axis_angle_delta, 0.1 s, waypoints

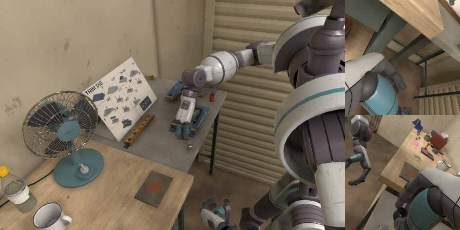R 415 -146 978, 2 3 -100, 16 99 4, 19, tips 21 36 153, 34 75 155, 8 76 154. L 221 25 778, -20 -90 -39, -87 -2 49, 40, tips 21 -27 153, 30 -88 155, 6 -88 154. Base. Camera 211 596 1695, 26 -74 -62, -95 -31 -4

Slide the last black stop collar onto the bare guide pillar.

right position: 1.0 -9.9 3.4; rotation: 0.00 0.01 1.00 29.4; gripper: 0.4; thumb: 0.1 1.2 -0.3; index: -0.2 -0.6 -0.2; middle: 0.0 -0.5 -0.2
left position: 0.0 0.1 0.0; gripper: 4.1; thumb: -0.1 0.0 0.0; index: 0.0 0.0 0.0
base: 0.0 0.0 0.0
